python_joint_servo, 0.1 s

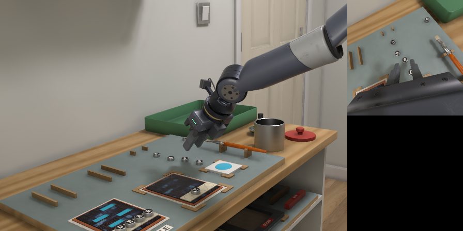R joints 19 10 105 -23 30 34, 479 -193 73, 50 -38 -78, -61 -79 0, 29. Torso joints 295. Camera 297 832 414, 21 -95 -25, -98 -21 -4
arm.servo_j([0.340, 0.172, 1.828, -0.399, 0.516, 0.599])
arm.gripper.move(0.029)
torso.move(0.295)

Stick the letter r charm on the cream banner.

arm.servo_j([0.344, 0.235, 1.814, -0.440, 0.474, 0.637])
